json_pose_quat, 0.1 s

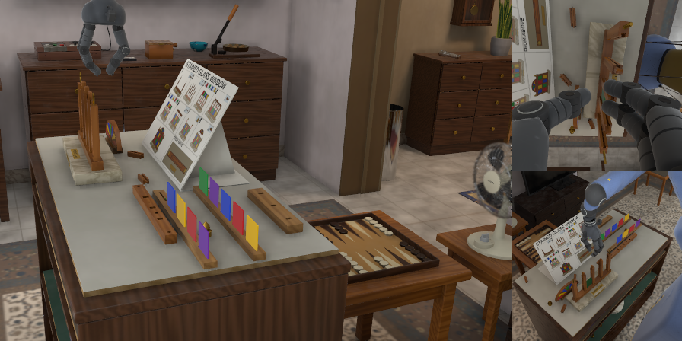R 599 -65 294, -6 0 -100, -100 -3 6, 15, tips 0 -19 177, 15 18 178, -15 18 179. Base. Camera 349 -1748 610, 36 87 -34, 93 -37 4
{"arm": {"position": [0.599, -0.065, 0.294], "rotation": [0.020, 0.718, -0.695, -0.020], "gripper": 0.015, "thumb": [0.000, -0.019, 0.177], "index": [0.015, 0.018, 0.178], "middle": [-0.015, 0.018, 0.179]}, "base": [0.000, 0.000, 0.000]}

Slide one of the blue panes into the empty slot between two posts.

{"arm": {"position": [0.612, -0.113, 0.280], "rotation": [0.022, 0.718, -0.695, -0.017], "thumb": [0.000, -0.018, 0.177], "middle": [-0.015, 0.018, 0.178]}}
